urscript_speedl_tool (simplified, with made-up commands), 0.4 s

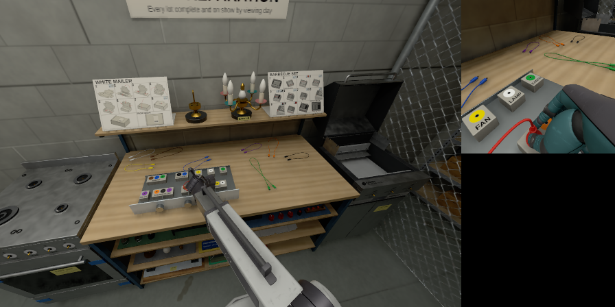R -156 757 689, -39 79 47, 85 11 52, 0, tips 13 40 123, 17 61 122, 7 33 71, -8 29 64, -17 31 57. Base. Camera 825, 0 61 79, 100 0 0

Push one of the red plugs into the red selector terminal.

speedl(in_tool([-0.009, 0.001, 0.013, 0.00, 0.00, 0.00]), a=5)
rq_move(255)
set_thumb([0.000, 0.000, 0.000])
set_index([0.000, 0.000, 0.000])
set_middle([0.000, 0.000, 0.000])
set_ring([0.000, 0.000, 0.000])
set_little([0.000, 0.000, 0.000])
set_base([0.000, 0.000, 0.000])
